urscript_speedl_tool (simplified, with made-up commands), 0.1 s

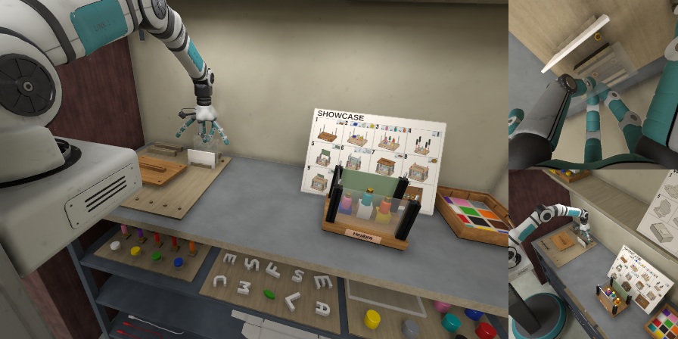R -190 369 974, 1 100 0, 25 0 97, 1, tips 0 -8 146, 111 -37 130, 6 7 147, -5 6 147, -109 -35 131. Base. Camera 486, 3 46 89, 100 -6 0

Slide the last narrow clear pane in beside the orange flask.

speedl(in_tool([0.002, 0.007, -0.056, 0.00, 0.00, 0.00]), a=5)
rq_move(227)
set_thumb([0.000, 0.000, 0.000])
set_index([0.000, 0.000, 0.000])
set_middle([0.000, 0.000, 0.000])
set_ring([0.000, 0.000, 0.000])
set_little([0.000, 0.000, 0.000])
set_base([0.000, 0.000, 0.00])
